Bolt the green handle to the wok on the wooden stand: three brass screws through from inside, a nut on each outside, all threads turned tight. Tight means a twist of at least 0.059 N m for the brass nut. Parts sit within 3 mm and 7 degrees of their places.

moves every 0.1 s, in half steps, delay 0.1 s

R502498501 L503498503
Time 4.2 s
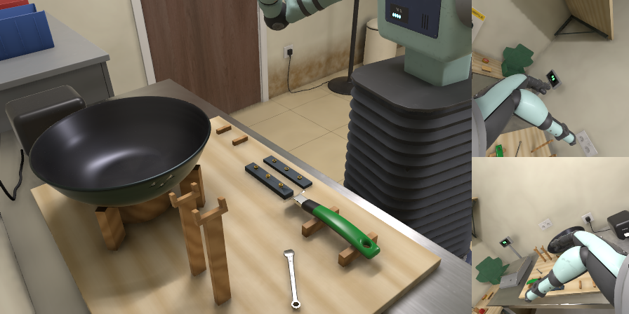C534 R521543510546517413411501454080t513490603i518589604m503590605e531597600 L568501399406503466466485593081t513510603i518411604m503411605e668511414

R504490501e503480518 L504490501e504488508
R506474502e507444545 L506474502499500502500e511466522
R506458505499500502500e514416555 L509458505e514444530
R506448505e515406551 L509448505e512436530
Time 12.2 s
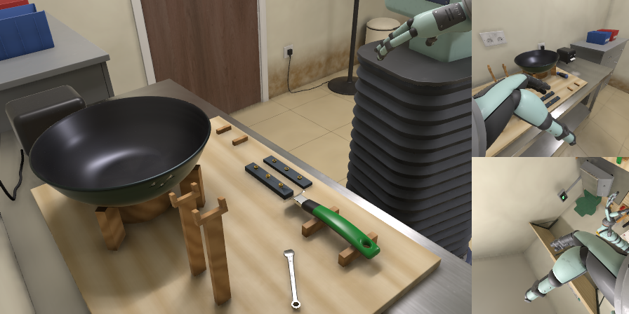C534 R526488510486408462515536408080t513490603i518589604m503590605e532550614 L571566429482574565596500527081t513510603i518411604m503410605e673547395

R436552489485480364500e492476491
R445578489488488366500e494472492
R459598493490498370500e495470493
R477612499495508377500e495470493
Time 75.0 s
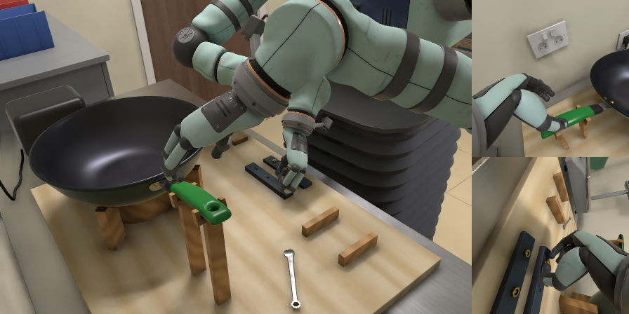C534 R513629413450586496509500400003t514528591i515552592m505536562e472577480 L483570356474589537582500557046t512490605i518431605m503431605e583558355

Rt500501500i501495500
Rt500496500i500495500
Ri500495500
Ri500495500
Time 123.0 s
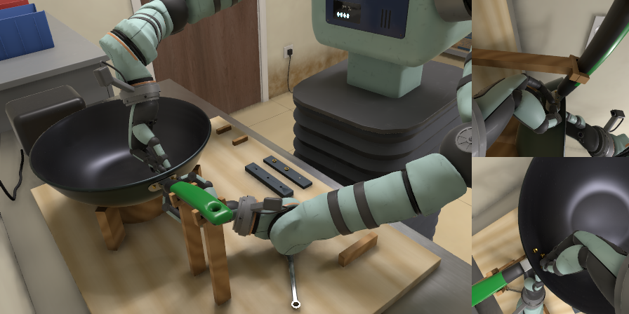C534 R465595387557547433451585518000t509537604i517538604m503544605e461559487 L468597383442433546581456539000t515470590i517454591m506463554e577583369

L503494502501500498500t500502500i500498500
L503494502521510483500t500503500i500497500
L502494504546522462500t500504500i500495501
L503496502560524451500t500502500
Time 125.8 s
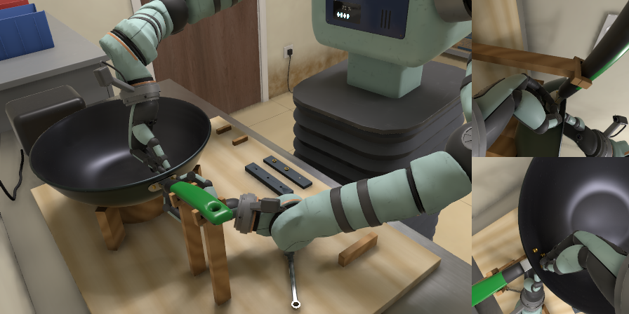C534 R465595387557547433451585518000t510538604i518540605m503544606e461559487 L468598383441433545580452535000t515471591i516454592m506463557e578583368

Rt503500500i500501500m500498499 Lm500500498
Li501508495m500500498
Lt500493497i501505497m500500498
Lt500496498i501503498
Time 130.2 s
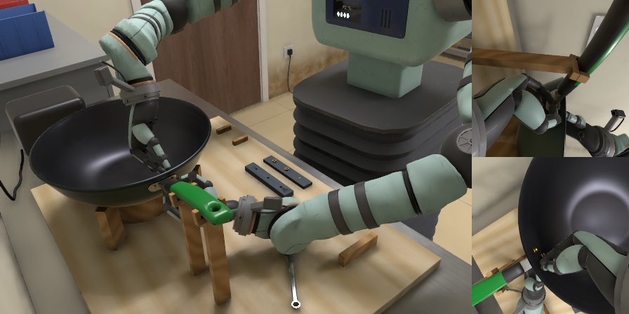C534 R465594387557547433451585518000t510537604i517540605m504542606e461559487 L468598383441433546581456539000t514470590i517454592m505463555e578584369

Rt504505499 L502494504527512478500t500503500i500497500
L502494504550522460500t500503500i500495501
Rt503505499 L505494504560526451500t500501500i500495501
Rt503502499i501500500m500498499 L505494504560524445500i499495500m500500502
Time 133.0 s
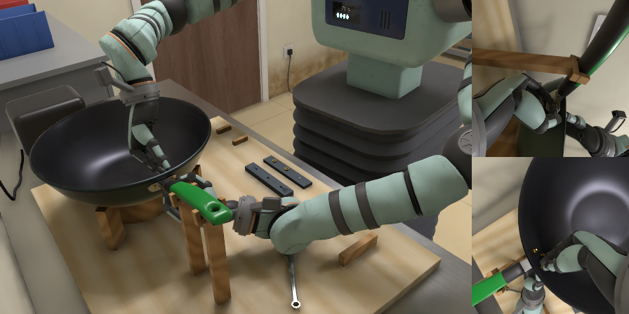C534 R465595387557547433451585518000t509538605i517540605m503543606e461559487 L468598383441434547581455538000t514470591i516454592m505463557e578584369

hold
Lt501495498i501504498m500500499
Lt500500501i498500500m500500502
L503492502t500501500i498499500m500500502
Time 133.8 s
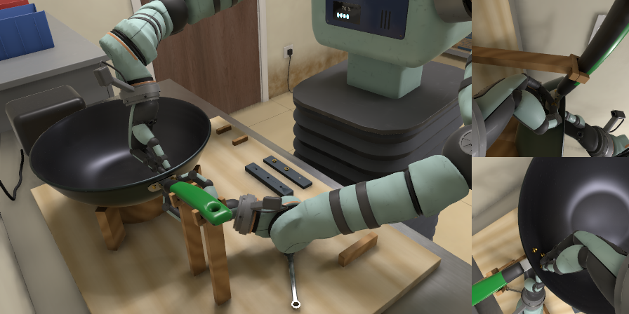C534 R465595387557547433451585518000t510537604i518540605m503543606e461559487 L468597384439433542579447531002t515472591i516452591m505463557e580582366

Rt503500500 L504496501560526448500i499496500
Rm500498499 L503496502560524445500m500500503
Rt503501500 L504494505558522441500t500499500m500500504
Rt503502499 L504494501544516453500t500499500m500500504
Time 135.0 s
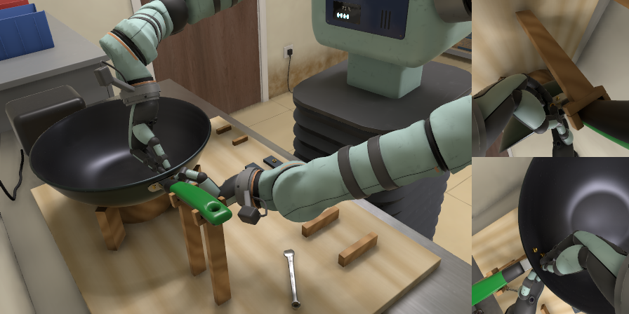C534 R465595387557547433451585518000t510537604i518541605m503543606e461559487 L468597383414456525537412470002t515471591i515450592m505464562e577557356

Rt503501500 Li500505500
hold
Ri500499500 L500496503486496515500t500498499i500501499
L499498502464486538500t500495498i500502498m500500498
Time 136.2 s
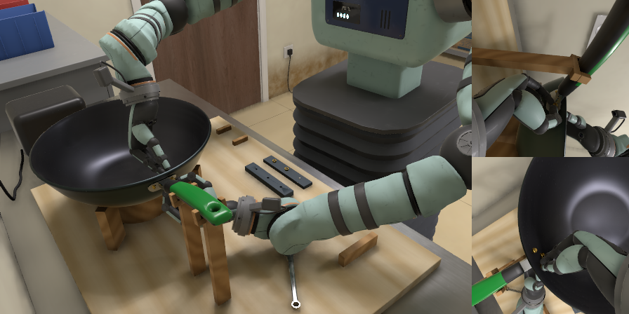C534 R465595387557547433451585518000t510536605i517542605m503543606e461559487 L468598383441433546581455539000t515471590i516455591m505463557e578585369

Lt501496498i501504498m500500498
hold
Lm500499498
L502492501i500504498
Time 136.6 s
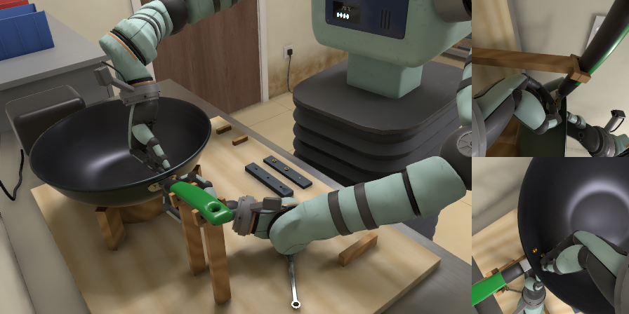C534 R465595387557547433451585518000t510536605i517542605m503543606e461559487 L468598383441433546581456539000t515471590i516455591m505463555e578585370

hold
hold
hold
L502492504t500498499i500502499
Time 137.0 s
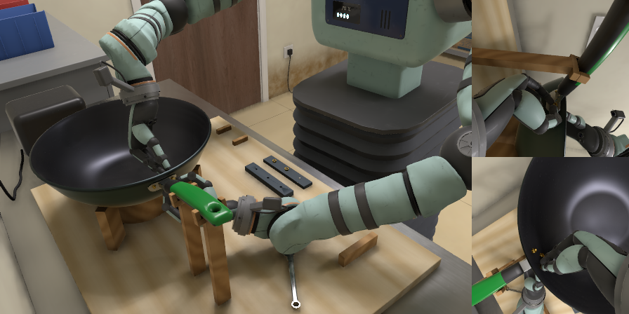C534 R465595387557547433451585518000t510536605i517542605m503543606e461559487 L468597383441433546581456539000t515471590i516455591m505462553e578585369

L504492505t501500500i500501500
Rt503507498i500494498m501497498 Lt500501500i500499500
L502494504502502497500t500502500i500498500
L503494502526512479500t500503500i500497500
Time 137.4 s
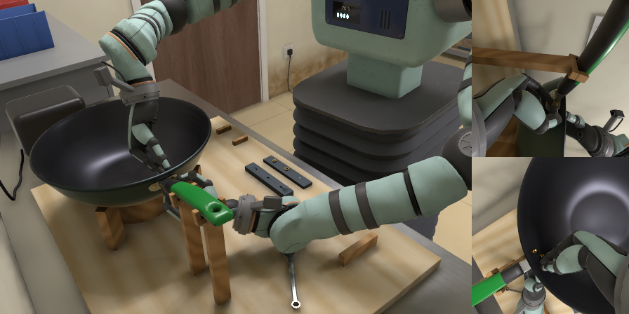C534 R465594387557547433451585518000t510536605i518541605m503543606e461559487 L468597384441433546581456539000t515471590i516454591m505462553e578585369

L503494502552522459500t500504500i500497500
L505494504560526448500t500502500i499496500
L505494504560526445500
Rt502500500i499502501m500499500 L503494502558524444500m500500501
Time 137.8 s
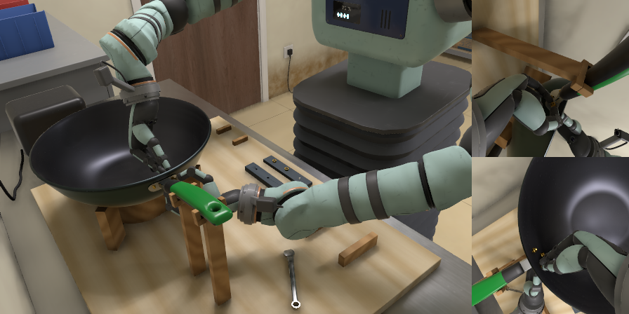C534 R465595387557547433451585518000t510537605i518540605m504543606e461559487 L468597384430437534569428509005t515474590i516451591m505462553e581577362

Rm500498499 L502494501553520444500i500498500m500501504
Rm500498499 L503496500532512464500m500500505
Ri501500500 Lm500500505
Rt502501499i501500500 Li500499501m500500505
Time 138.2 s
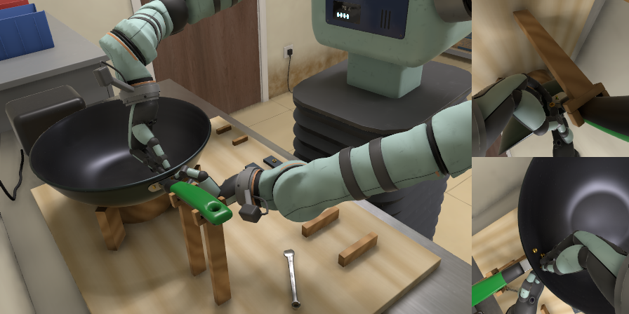C534 R465595387557547433451585518000t510536605i518541605m503543606e461559487 L468597383414455524537412471006t515474590i515448591m505463556e578558356

Li500500501m500501504
Ri500501500
Rt502502500i500501500
Rt502504499i500499500m500497499 Lm500500501
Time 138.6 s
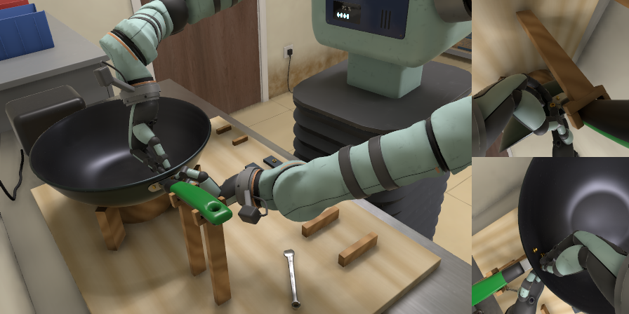C534 R465595387557547433451585518000t510536604i518541605m503543606e461559487 L468597383414456524537412470006t515474590i515447592m505464562e577557356

hold
Rt502503500i499500500m500498499
hold
hold
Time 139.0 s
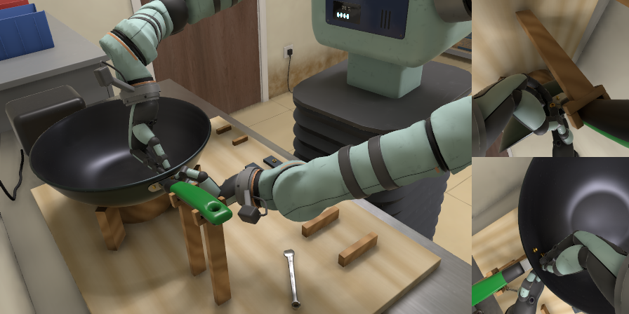C534 R465595387557547433451585518000t511537604i519541605m503543606e461559487 L468597383414456525537412470006t515474590i515447592m505464562e577557356

Rt502502500
hold
L503498502
Rt502501499i500499500 Lt500498500i500503500
L502498501t500496500i500505500
L500498503i500505500
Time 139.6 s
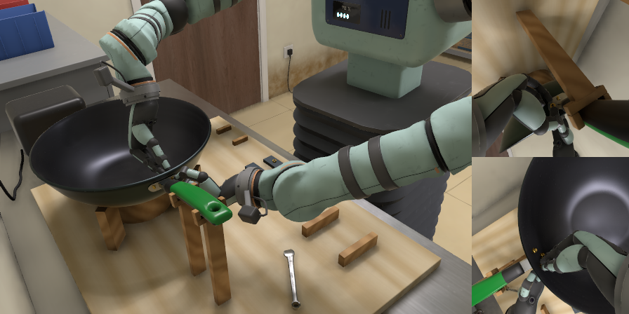C534 R465595387557547433451585518000t510537605i518542605m503543606e461559487 L468597383414456525537412471006t515474590i515448592m505464562e577558356

L500498503t500497501i501505500
Rt502503499i500499499 Lt500497500i501505499
Ri500498499 Lt500499500i501505499
L502496501498500503500t500499498i500502498m500500499
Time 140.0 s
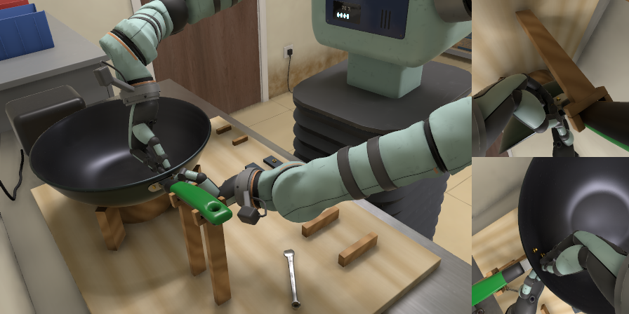C534 R465595387557547433451585518000t510536604i518541605m503543606e461559487 L468598383414456525537412470000t515470591i516454592m505464562e577558357

L500498503477492523500t501496497i501505497m500500498
Ri500501500 L500498503455484546500t501493496i501506496m500500497
L501498498445478556500t501492496i501507496m500500497
Rt503507499i500498499m500497499 L500498500441474558500m500500497
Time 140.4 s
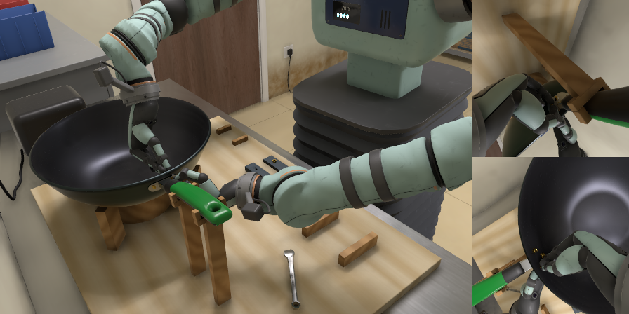C534 R465595387557547433451585518000t511536604i518538604m503543606e461559487 L468597384421446529553416488000t515471590i516454591m505464561e580568359

Rt503503500i500502501m500498499 L500498500437472555500t501491495m500500497
Rt503502500 L502498501438474551500
Rt503500500m501499499 L503498502460482532500m500500497
Rt503507498i499495498m501496498
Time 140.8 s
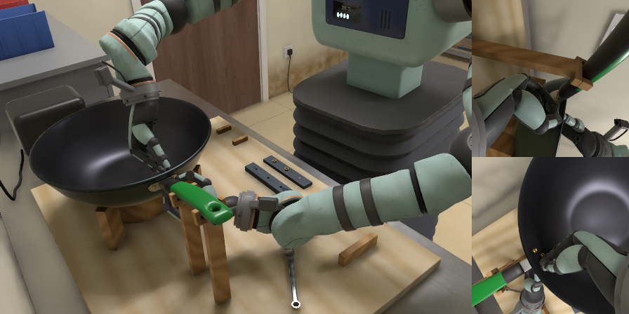C534 R465595387557547433451585518000t510537605i518540605m503543606e461559487 L468597383441434546580453536000t515471591i516454591m506464557e578586370

R504496501 L503496502
Lt501494496i501504498m500500498
Rt503506499i500496499m500497499 Lt500496498i500502500
Ri500497499 Lt500497499
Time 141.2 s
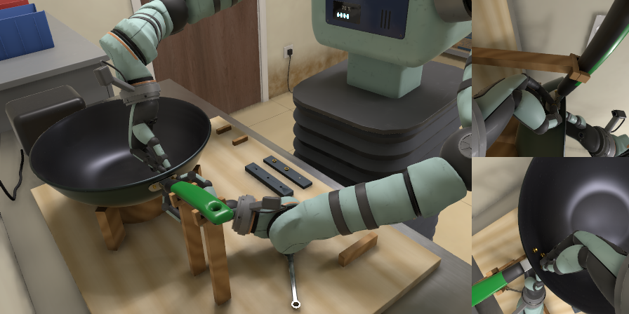C534 R465594387557547433451585518000t509537604i517539605m504543606e461559487 L468598384441433546581455538000t515471590i516454591m506463554e578586370

L502494501499500502500t500499500i500501500m500500501
Rt504506498i499497498 L503494502t500501500i500500499
Rm500497498 Lt500502500i500499499
Ri499496498 L502494504506502495500t500503501i500498500
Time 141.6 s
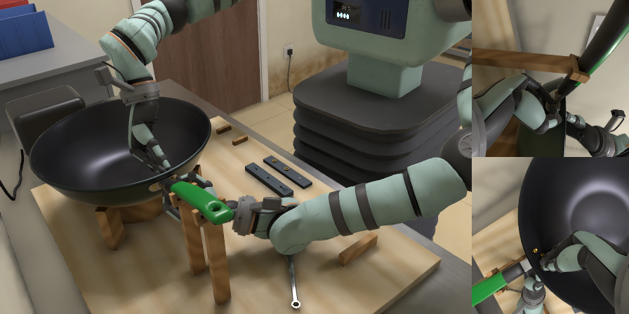C534 R465594387557547433451585518000t510538605i518539604m503543606e461559487 L468597383442433546581456539000t515471590i516454591m506464555e578586370

L502494504531512476500t500504500i499497500e505472476
Ri500496499 L503494502553522457500i499496500
Rt503503499i500499500m501497499 L504496501560526448500t500501500
Rt503506498i500496498m501496498 L505496504560526445500i499497500m500500503
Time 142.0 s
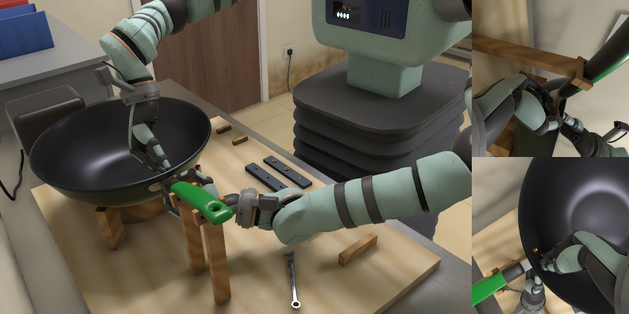C534 R465594387557547433451585518000t510538604i518540605m503543606e461559487 L468597384434435537574436520005t515474590i515451591m506463555e580581365

L504494505558524444500i500498501m500500505
Rt503505499i499496499m500497499 L503494502551520446500m500500505
Rm500497498 L503494500528512466500m500500504
Ri499497499 Lm500500503
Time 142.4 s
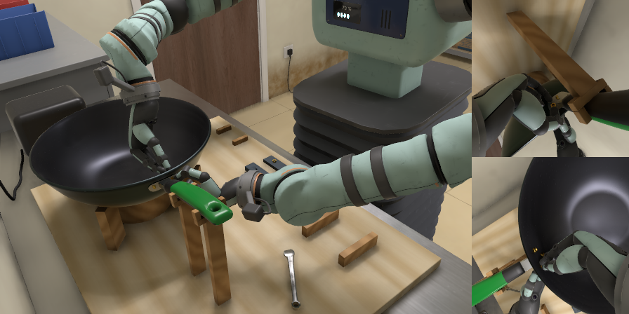C534 R465594387557547433451585518000t510538604i518539604m503544606e461559487 L468597383414455524539412472006t515474591i515448592m506464560e577558357

Rt503504499i500497499
Rt502504498m500497499
hold
Ri500498499
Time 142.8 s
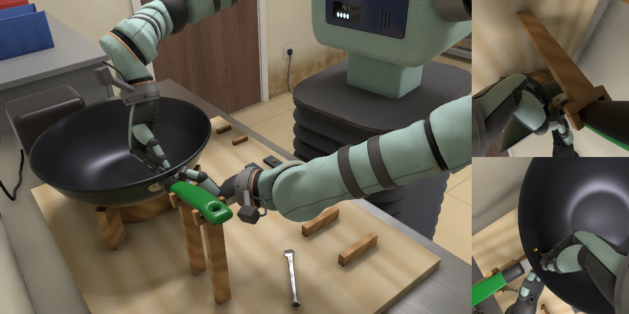C534 R465594387557547433451585518000t510538604i519540605m503544606e461559487 L468597383414456525536412471006t515474591i515448592m506464562e577557356

hold
Lt500496500i500504500
Rt502503499 Lt500495500i500505500
Rm500498499 L502498501i500505500
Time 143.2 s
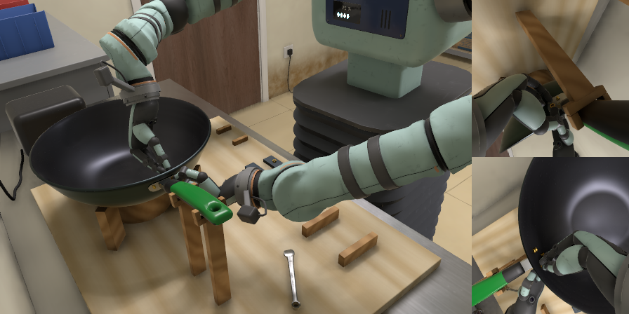C534 R465594387557547433451585518000t510537604i519539604m503543606e461559487 L468597383414456525536412471005t515474591i515449592m506464562e577557356

Lt500497500i501505500
Rt501502499i500502501 Lt500497500i501505500
Rt501503499i500499500 Lt500499499i500502499
Rt502505499i499497499m500497499 L500496503491496511500t500497497i500504497m500500498
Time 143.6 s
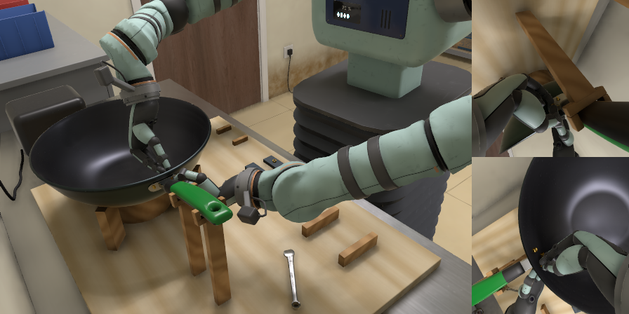C534 R465594387557547433451585518000t510537604i519540605m503543606e461559487 L468598383414456525536412471000t515470591i516453593m506464562e577557357

L499498504469488534500t501494496i501506496m500500497
Rt502506499 L500500503450480552500
Ri499497499 L500498500442476556500t501493497i501506497m500500497
Rt503506498m501497498 L500498500439474557500t501492497i501507497m500500497
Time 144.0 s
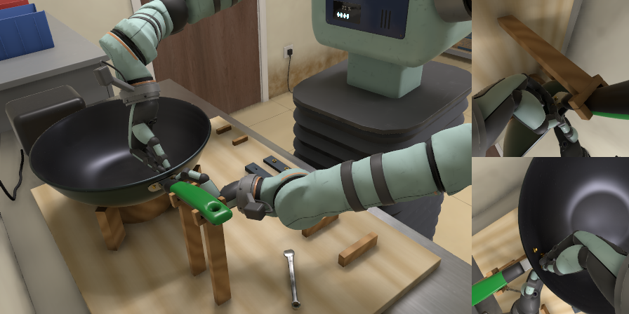C534 R465594387557547433451585518000t510537604i519539604m502543606e461559487 L468597383423443529557418493000t515471590i516454591m506464559e581571360

L500498500436474554500t501491496
Ri499497499 L499498502446476544500i502508496m500500498
Rt503506499 L500496503472486524500
Rt503505499 Lt502490495i502509495m500500498
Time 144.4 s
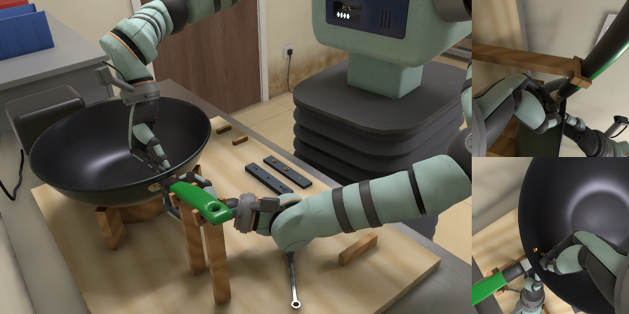C534 R465594387557547433451585518000t510538604i519539604m503543606e461559487 L468598383440434545580452536000t515470591i516454592m506464557e579585369

Rt503504499 Lt502491495m500500498
Lt501493497i497506497
Rt503505499 Lt502495498i495505498m500499498
Rt503505499 Li496505497
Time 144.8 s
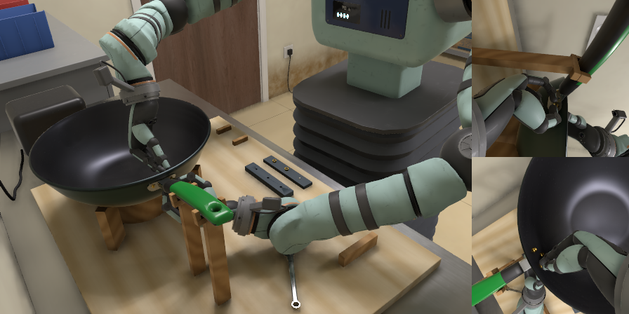C534 R465594387557547433451585518000t510538604i518539604m503543606e461559487 L468598383441433546581455539000t514470590i521455592m506464554e578586370

Li500505497
L502494504t500498499i501502499m500500501
Lt499500500i502500500m500501501
Rt503506498 Lt499501500i502499500
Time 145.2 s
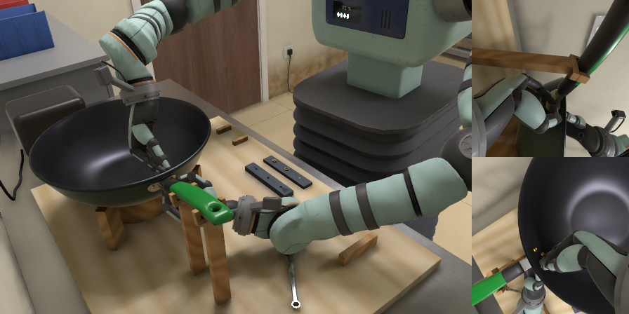C534 R465594387557547433451585518000t510538605i518539604m503543606e461559487 L468598383441433546581455539000t515470591i517454592m506463553e579586370

Rt503505499 L502494504504502498500t499502500i501498500
L502492504526512479500t500503500i501497500
L503492502550522460500t500504500i501494501m500500501
L505494504559524449500t500502500i501494501
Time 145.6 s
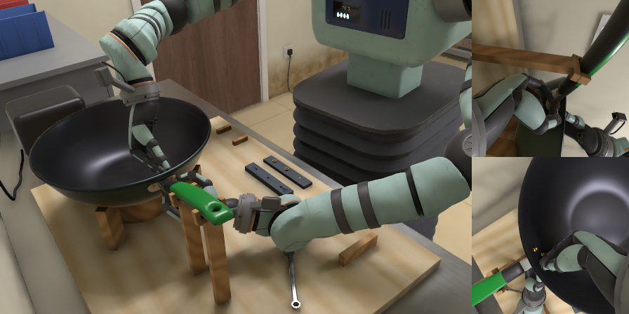C534 R465595387557547433451585518000t510538605i518539604m503543606e461559487 L468597384439433543579447531001t514472591i518453591m506463554e580585368

L505494504561524443500i501494501
L504496505559524442500i498498500m500500503
L503494502554522446500m500500505
L503494500532514464500i497501500m500500505
